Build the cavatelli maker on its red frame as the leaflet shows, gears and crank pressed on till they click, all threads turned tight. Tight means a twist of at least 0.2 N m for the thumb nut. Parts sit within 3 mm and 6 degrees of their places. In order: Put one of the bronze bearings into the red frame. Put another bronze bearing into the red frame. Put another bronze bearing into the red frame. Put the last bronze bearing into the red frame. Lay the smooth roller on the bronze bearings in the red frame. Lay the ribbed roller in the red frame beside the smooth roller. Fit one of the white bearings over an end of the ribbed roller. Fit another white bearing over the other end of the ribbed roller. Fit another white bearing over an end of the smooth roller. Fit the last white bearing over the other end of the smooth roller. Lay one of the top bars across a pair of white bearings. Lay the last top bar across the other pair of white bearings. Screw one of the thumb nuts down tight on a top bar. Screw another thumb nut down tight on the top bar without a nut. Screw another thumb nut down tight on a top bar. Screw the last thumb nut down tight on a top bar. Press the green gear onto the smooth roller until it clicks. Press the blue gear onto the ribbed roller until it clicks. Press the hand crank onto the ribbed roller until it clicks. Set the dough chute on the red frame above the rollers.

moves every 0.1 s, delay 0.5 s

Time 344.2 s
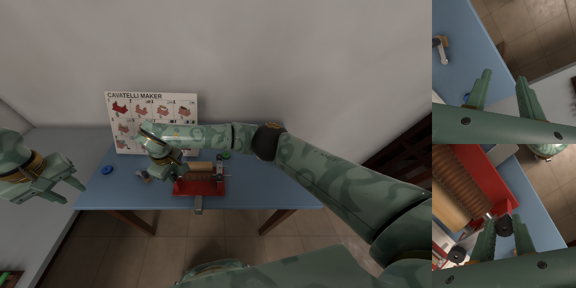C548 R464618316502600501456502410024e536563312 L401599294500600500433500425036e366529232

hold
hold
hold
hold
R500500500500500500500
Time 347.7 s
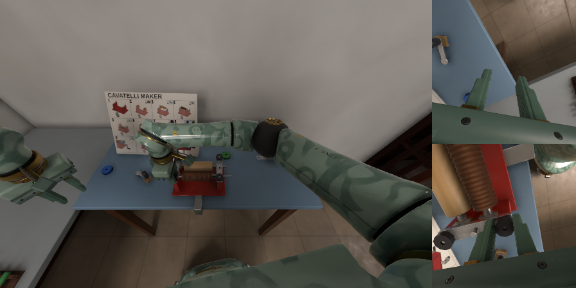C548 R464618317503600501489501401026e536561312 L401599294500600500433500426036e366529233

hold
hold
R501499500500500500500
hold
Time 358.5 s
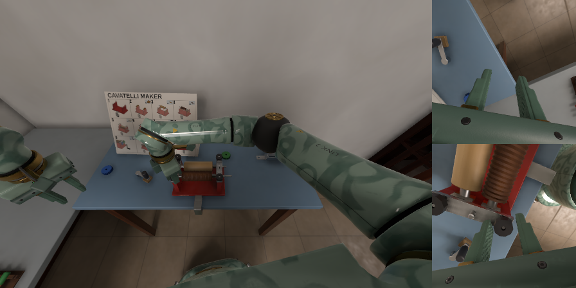C548 R464618317503600499556498417034e535557313 L401599294500600500433500425036e365529233

R502500498500528500500
R502500498500535500500
R501500499501536499500
R501500499501536499500
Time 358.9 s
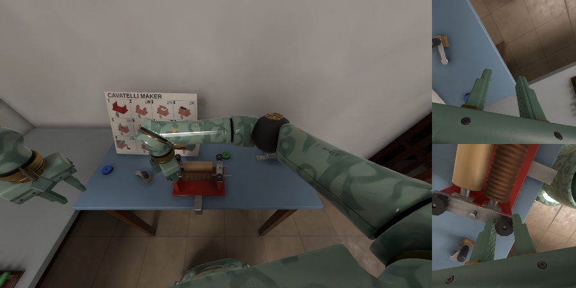C548 R464618317503600500555498417024e535557313 L401599294500600500433500425036e365529233

R501500500501536500500
R501500500501536500500
R501500501501536500500
R502500501501535500500e500515493
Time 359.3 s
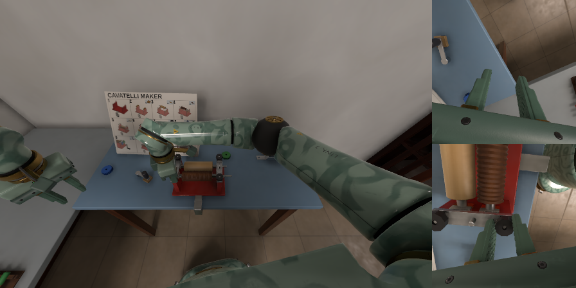C548 R464618317502600500525499403024e536560313 L401599294500600500433500426036e366529233

R502500502501529500500
R502500503501517500500
hold
hold
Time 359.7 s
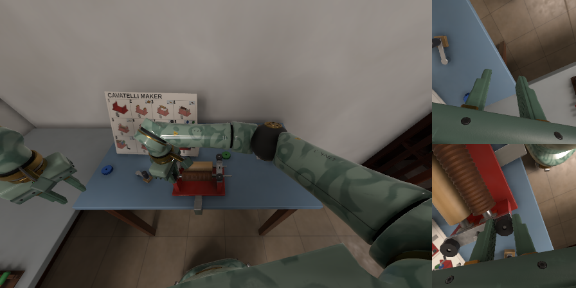C548 R464618317503600499473500404024e535563312 L401599294500600500433500426036e365529233

hold
R501500500500500500500
hold
hold
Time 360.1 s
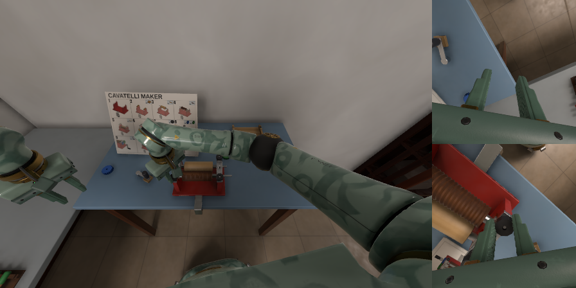C548 R464618317503600498438500422024e535569309 L401599295500600500433500426036e366529233

hold
R501499500500500500500
hold
hold
hold
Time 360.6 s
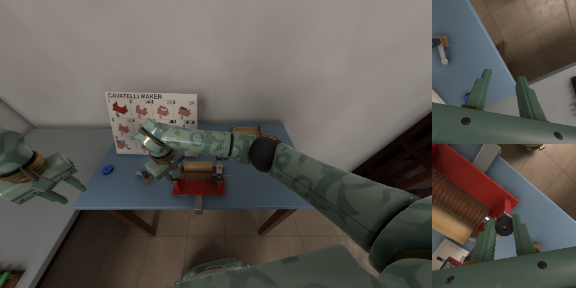C548 R463618316502600498437500423024e534570308 L401600294500600500433500426036e365529233

R501499500500500500500
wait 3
R501500502501475500510
R502500503500452500500e502480510
R501499502499443500500e502472513
R501499501499443500500
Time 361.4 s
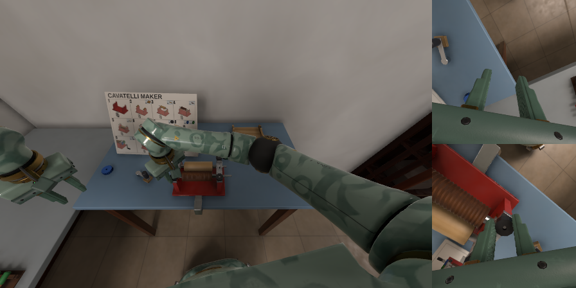C548 R463618316502600498436500423024e534570308 L401599294500600500433500426036e365529233

R500499500499443500500
R500499499498447501500
R500499499499466501500
R500499500500488500500
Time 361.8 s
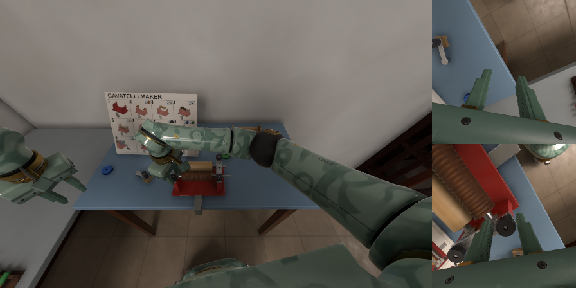C548 R464618317503600499475500403034e535567310 L401600294500600500433500426036e365529233

hold
R500500499
R501500499500500500466
hold
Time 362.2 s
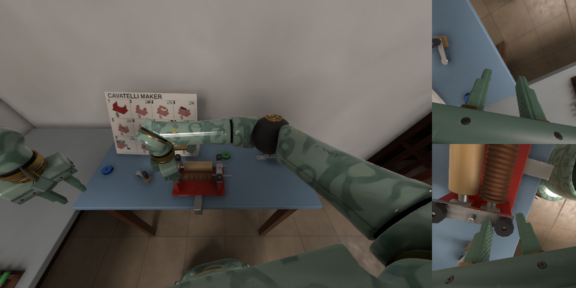C548 R464618317503600499551498414034e535558313 L401599294500600500433500426036e365529233

hold
hold
R501499498500503500500
R501499499500515500500
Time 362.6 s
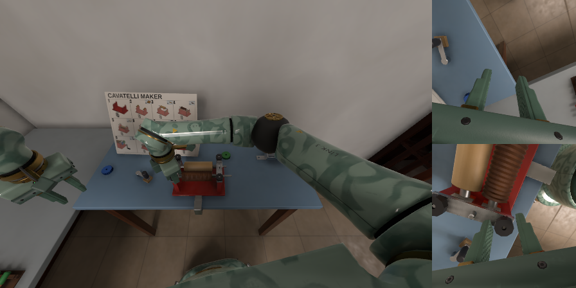C548 R464618317503600499555498416034e535557313 L401599294500600500433500426036e365529233

R501499499500528500500
R501499499500535500500
R500499499501535500500
R500499500501536499500
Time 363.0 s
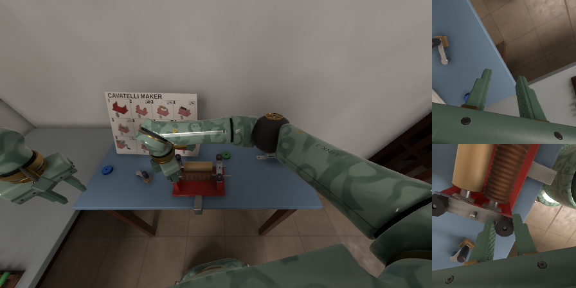C548 R464618317503600500555498416026e535557313 L401599294500600500433500426036e365529233

R500500501501535499500
R500500501501535500500
R501500502502536500500
R501500502502536500500e499515494
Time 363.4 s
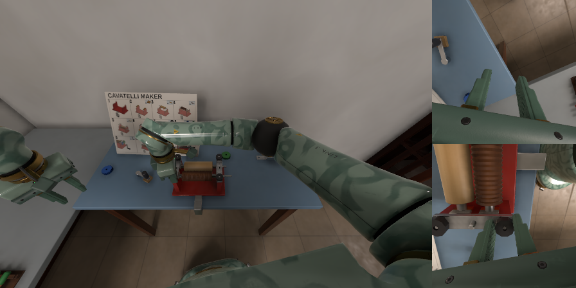C548 R464618317503600499517499402026e535560313 L401599294500600500433500426036e365529233

R501500504502529499500
R501500504501516499500
hold
hold
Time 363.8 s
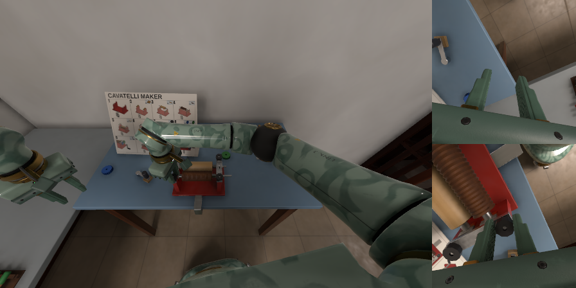C548 R464618317503600498466499406026e535563312 L401599294500600500433500425036e365529233

R501500501500500500500
hold
hold
R501500501
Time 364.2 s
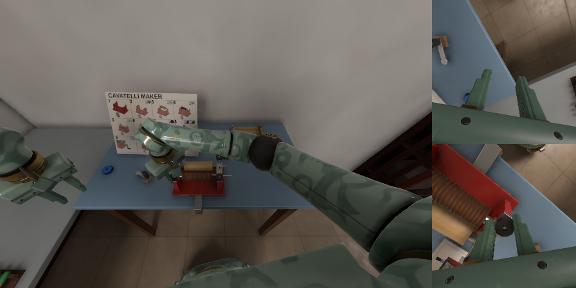C548 R464618317503600498437500422026e534569309 L401599295500600500433500426036e365529233

R501500500
hold
hold
hold
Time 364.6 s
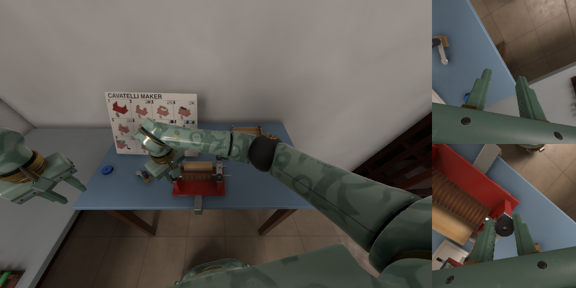C548 R464618316503600497437500422026e534569309 L401599294500600500433500425036e365529233

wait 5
R501500502501477500510
R501499504500454501508e503482509
R501499503499443501500e503474512
R500499501499443501500
R500499500499443501500
R500499500499447501500
R500499500499466500500
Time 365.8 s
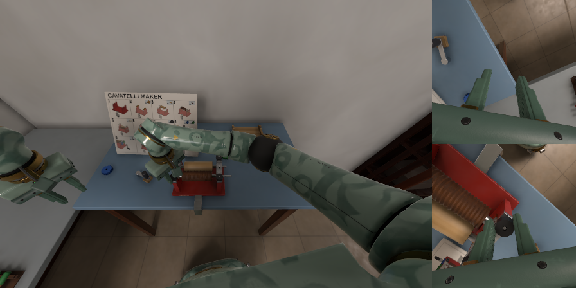C548 R464618316503600498446500416036e534569309 L401599294500600500433500426036e365529233

hold
R500499499500498500500
hold
R501500500500501500466
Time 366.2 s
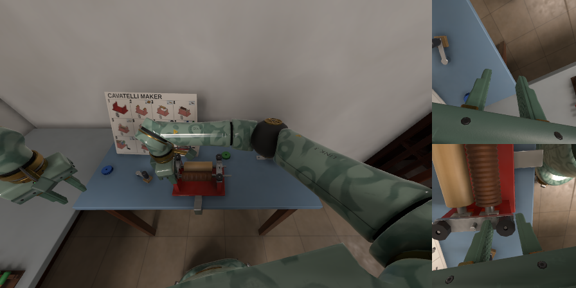C548 R464618317503600499526498404034e535560313 L401600294500600500433500426036e365529233

hold
R500500499500500500500
hold
R500500499500502500500
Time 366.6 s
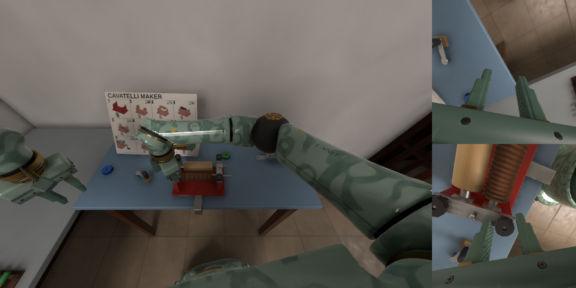C548 R464618317503600499554497416034e535557313 L401600294500600500433500426036e365529233

R500500499500514500500
R500500499501528500500
R501500500501535499500
R501500500501536499500
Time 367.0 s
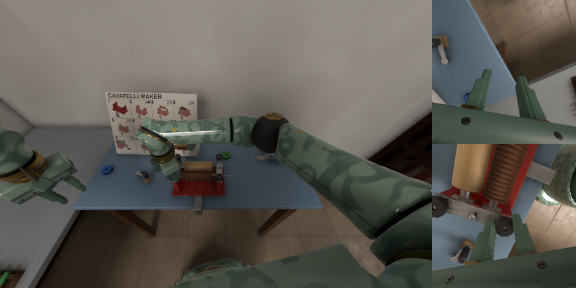C548 R464618318503600499554497416025e535557313 L401599294500600500433500426036e365529233

R500500501501537500500
R500500501501535500500
R500500500500494500500
hold
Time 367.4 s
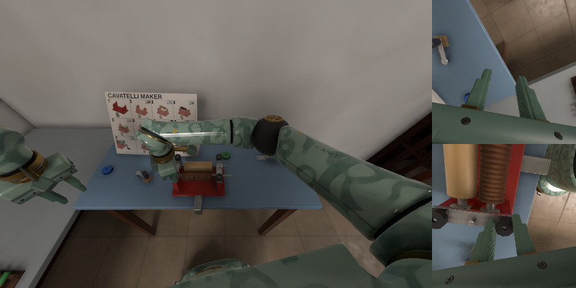C548 R464618317503600499530498405024e535559313 L401599294500600500433500426036e365529233

hold
hold
hold
R501500500500498500510
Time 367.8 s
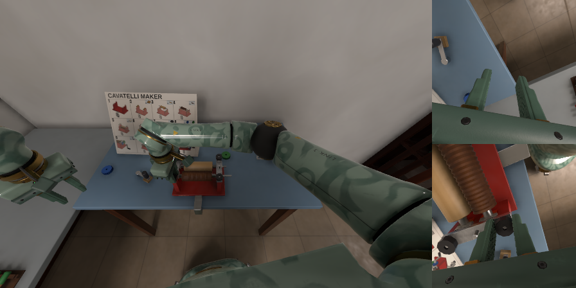C548 R464618317503600499486499401024e535562312 L401599294500600500433500426036e365529233

R501500500500499500508
R501500500500499500500
hold
R500497500
R500487505
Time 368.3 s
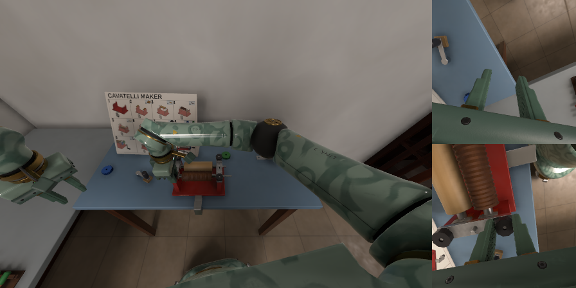C548 R464618317504600499502499400024e535561312 L401599294500600500433500426036e365529233

R502478512500499501500
R511482528500496504500
R520491542500493507510
R528501549499492509500
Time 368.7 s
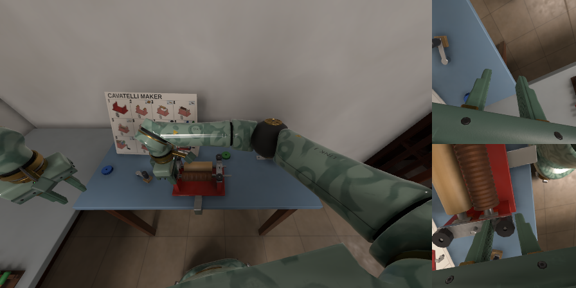C548 R464618317504600499503499400032e535561312 L401599294500600500433500426036e365529233

R531506548499491509508
R534509545499491510500
R535510542499490510508
R539511541499490510500
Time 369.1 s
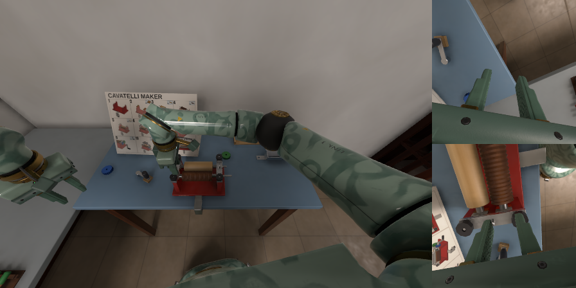C548 R467612326500600499507499400035e538556315 L401600295500600500433500426036e366529233

R540513539499491509504
R542514537498491509500
R543515533498490509500
R546516529498490509500
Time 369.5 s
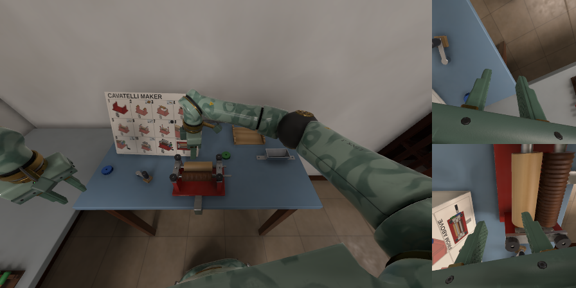C548 R480615345486599496520499402058e552558317 L401600294500600500433500426036e365529233

R546517524497491509500
R541520511497492507500
R533522499498494505500
R517521492
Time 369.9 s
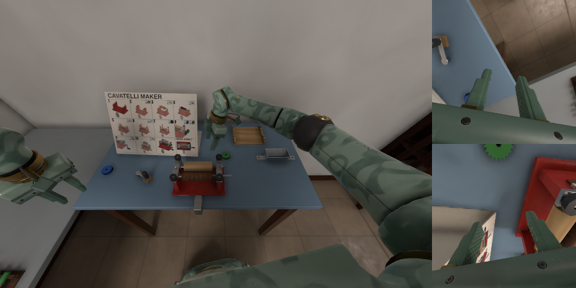C548 R497621361474596489534499406062e563561317 L401599294500600500433500425036e365529233

R504518491500499501500
R497510494
R498504497
hold
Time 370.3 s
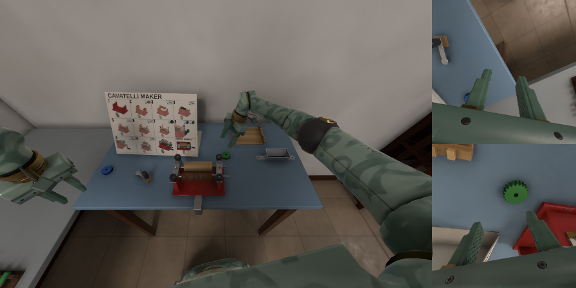C548 R515629369464591481546499411062e567562316 L401599294500600500433500426036e365529233

hold
R495512494
R490524489
R490524490
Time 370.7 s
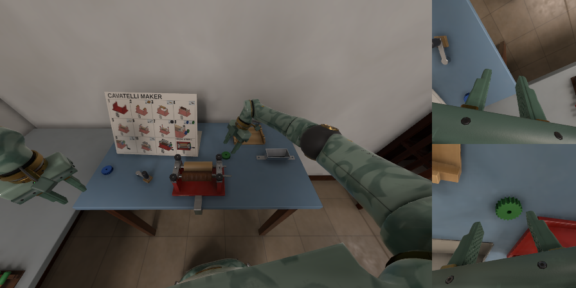C548 R517635366463591480548500412062e570567314 L401599294500600500433500425036e365529233

R494516494
R496509497
R499504499501500500460
R500501500501500500460
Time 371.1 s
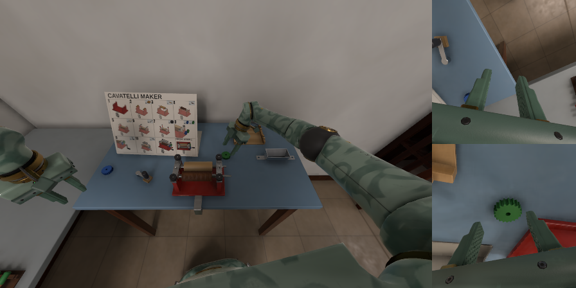C548 R516639364463591479548500412062e569568314 L401599294500600500433500426036e365529233

R500500500500500500460
hold
R500498500
R501487499503496499500
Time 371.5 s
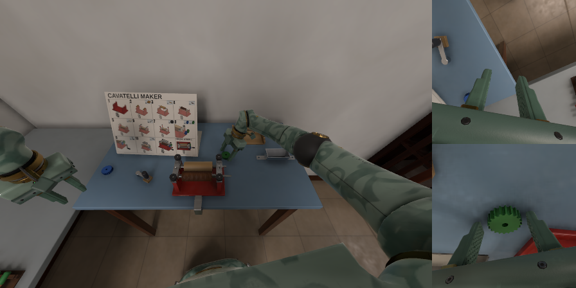C548 R513645362463591480548500412057e566572312 L401599294500600500433500426036e365529233

R503476497507491498500
R507477494514483497500
R510486492519476496500e533497495
R511492491522472497500
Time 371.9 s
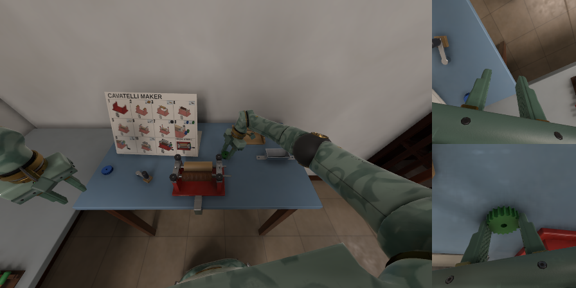C548 R513645362463591480548500412039e566572312 L401599294500600500433500426036e365529233

R510494490523471499500
R510495488524470502500
R509495488523470505500
R508495489521471507500
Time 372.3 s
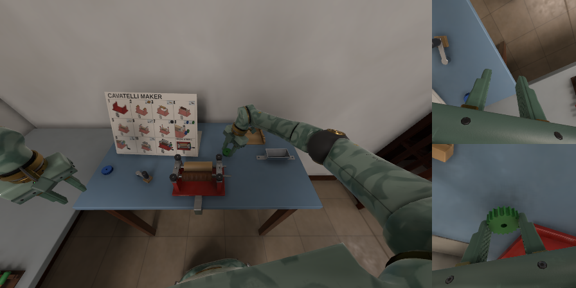C548 R515638361469594488563510423039e575569313 L401599294500600500433500426036e365529233

R507495489520472509500
R506495488519473511500
R506494488518474513500
R506495488516475514500
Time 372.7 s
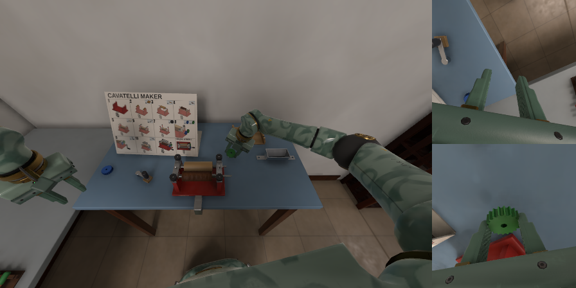C548 R520635357470595508588531464039e590569308 L401599294500600500433500425036e365529233

R505495488514476514500
R505495487512476515500
R505495486511476515500
R505495486509477516500
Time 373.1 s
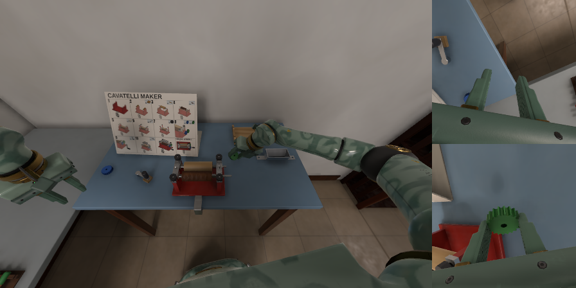C548 R523633352451585519587547513039e604570299 L401599294500600500433500426036e365529233

R505495485507477516500
R504495485506477517500
R503495484505478517500
R501494485503480515500
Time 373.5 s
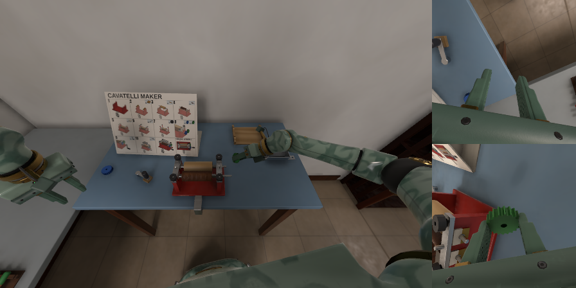C548 R525631346429569512564558551039e612571291 L401599294500600500433500425036e365529233

R497495486502483513500
R489497490501487510500
R484498494501492506500
R489499497
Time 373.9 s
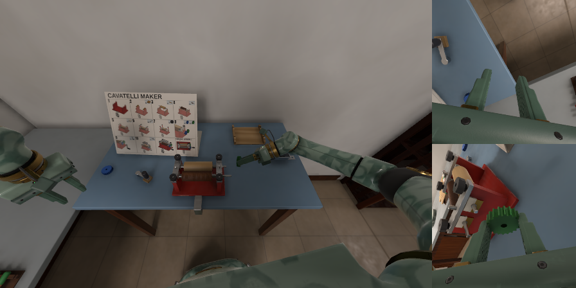C548 R527629340413549491528564572039e612576287 L401599294500600500433500425036e365529233

R496500499
hold
hold
hold
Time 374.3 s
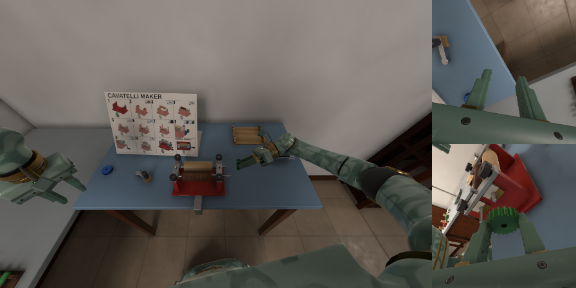C548 R524627335410533472500565576039e606580290 L401599294500600500433500426036e365529233

R498499499
R496499498
R494499498
R494499498
R495499498
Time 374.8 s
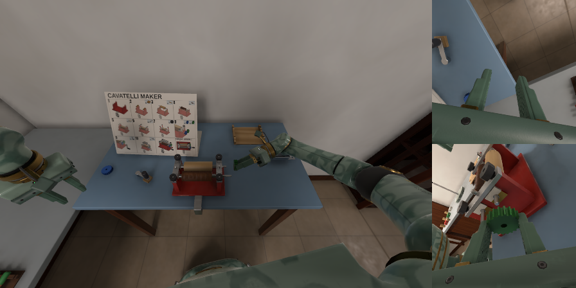C548 R522627335410532471499564577039e603581291 L401599294500600500433500426036e365529233

R495499497
R495499498
R494499498
R494499498
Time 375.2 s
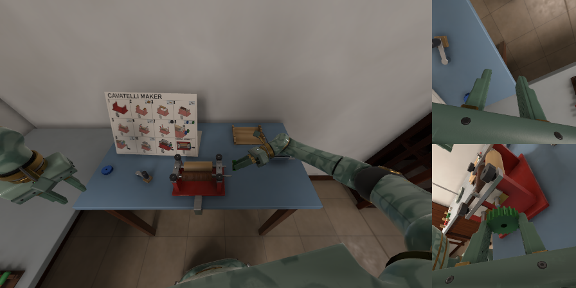C548 R520627334410533471499564577039e603581291 L401599294500600500433500426036e365529233

R495499498
R495499498
R494500499
R494500499
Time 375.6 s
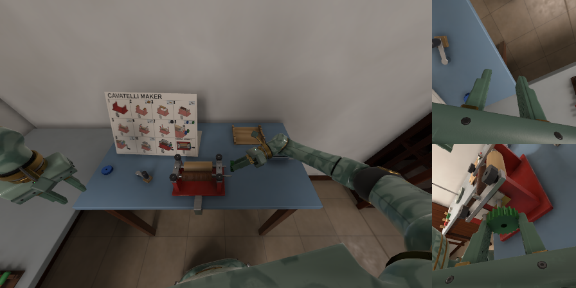C548 R518627333410533471499564577039e603582291 L401599294500600500433500426036e365529233

R494500500
R494499500
R495499500
R494500499
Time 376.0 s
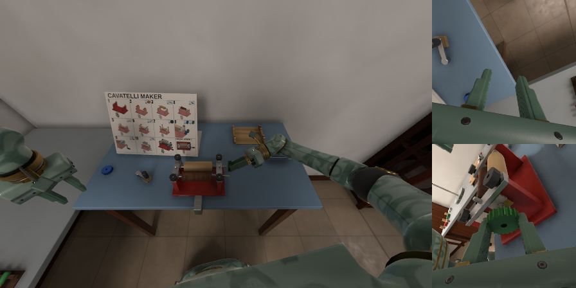C548 R515627333410533471499564577039e602582292 L401599294500600500433500426036e365529233

R494500499
R494500500
R494500500
R494500500
